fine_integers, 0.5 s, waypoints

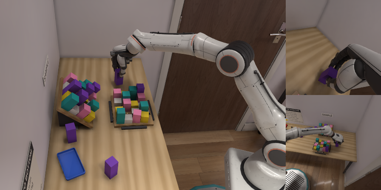R 759 -405 103, 1 -3 -100, 59 -80 3, 30, tips 22 40 176, 33 91 178, 9 91 178, -14 57 88, -30 57 79. Base. Camera 511 641 892, 8 -75 -66, -97 -20 12
75896,-40533,10335,29558,9747,84,2979,2173,3963,17629,3340,9083,17790,861,9060,17762,-1359,5699,8805,-2956,5687,7878,0,0,0

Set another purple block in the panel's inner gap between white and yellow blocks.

72720,-34297,17460,29908,8661,19,1500,2475,7177,16614,3132,7418,17296,804,7398,17169,-1368,5816,8162,-2972,5850,7381,11,-16,1
